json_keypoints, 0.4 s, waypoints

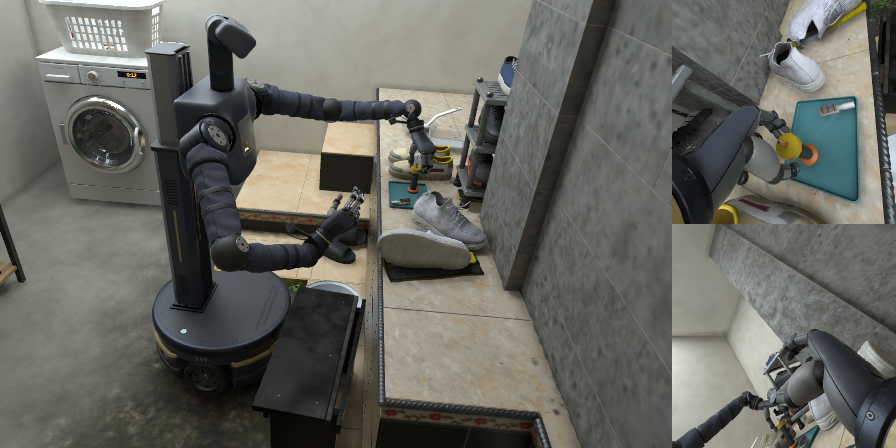R 463 -108 844, 16 91 37, 73 -37 58, 56, tips 15 11 125, 23 82 125, 6 82 125, -10 40 66, -21 39 60. L 684 300 770, -3 -1 -100, -64 77 2, 48, tips 15 -15 124, 24 -78 125, 6 -77 125, -10 -40 61, -22 -40 56. Base. Camera 566 -1436 1564, -8 85 -53, 99 14 6
{"right": {"points": [443.9, -217.3, 799.7, 435.9, -93.7, 822.3, 491.1, -121.7, 866.6], "thumb": [15.4, 11.0, 124.8], "index": [23.5, 82.5, 125.2], "middle": [6.3, 81.9, 125.2], "ring": [-9.7, 40.0, 66.0], "little": [-21.1, 38.7, 59.8]}, "left": {"points": [688.7, 300.5, 889.7, 662.8, 325.8, 770.4, 706.2, 273.9, 769.1], "thumb": [15.4, -14.7, 124.4], "index": [23.8, -78.1, 125.3], "middle": [5.6, -76.6, 124.9], "ring": [-10.3, -40.3, 61.3], "little": [-21.8, -40.0, 55.6]}, "base": [0.0, 0.0, 0.000]}

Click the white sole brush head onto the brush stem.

{"right": {"points": [443.9, -217.4, 799.7, 435.8, -93.7, 822.2, 491.2, -121.8, 866.6], "thumb": [15.4, 10.4, 124.6], "middle": [6.4, 82.0, 125.1], "ring": [-9.8, 40.0, 65.8], "little": [-20.9, 38.6, 59.9]}, "left": {"points": [686.9, 295.7, 913.2, 663.3, 318.8, 793.9, 702.0, 271.3, 792.8], "thumb": [15.3, -19.4, 124.4], "index": [23.8, -73.8, 125.3], "middle": [6.1, -73.9, 124.9], "ring": [-10.2, -40.5, 66.4], "little": [-21.2, -39.4, 58.8]}}
